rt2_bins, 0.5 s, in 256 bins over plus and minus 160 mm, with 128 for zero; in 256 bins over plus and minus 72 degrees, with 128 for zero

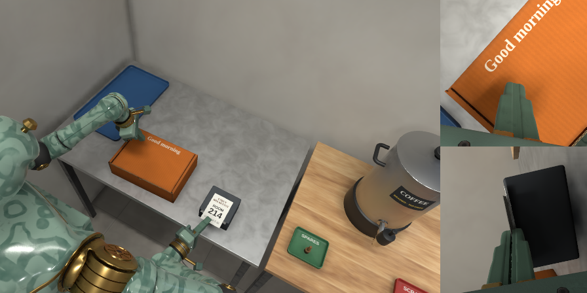R 404 -307 77, 97 -23 -6, -6 0 -100, 0. L 542 61 146, 26 -24 -94, -84 -54 -9, 0. Base. Camera -8 -442 1144, 55 19 -81, 46 -88 11

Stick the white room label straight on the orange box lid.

0 124 138 162 128 128 128 255 128 128 128 128 128 128 246 128 128 128
